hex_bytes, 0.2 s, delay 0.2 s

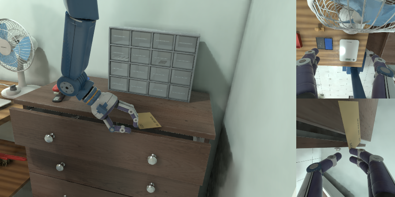R -29 344 628, 79 62 6, 62 -79 4, 18, tips 0 -18 144, 12 17 145, -12 17 145. L -754 123 1012, 0 100 0, 98 0 -22, 126, tips 0 75 145, 12 -74 147, -12 -74 147. Camera 351, 3 36 93, 100 -8 0

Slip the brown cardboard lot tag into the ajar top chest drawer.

834837847800800800CA0800800800800800800800800800800800800800800800000800800800800800800800800800
